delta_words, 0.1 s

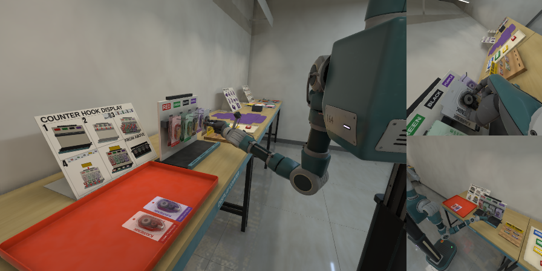R 31 232 1032, -91 -10 41, 41 1 91, 23, tips 15 21 124, 16 73 125, 6 44 63, -11 43 57, -22 42 52. Base. Camera 400, 1 28 96, 100 -2 0

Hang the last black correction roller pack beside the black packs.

R left 8 down 4 away 2 tipnear 1 close 15t503520495i502480495m500501499r500500500l500500499 B500500500
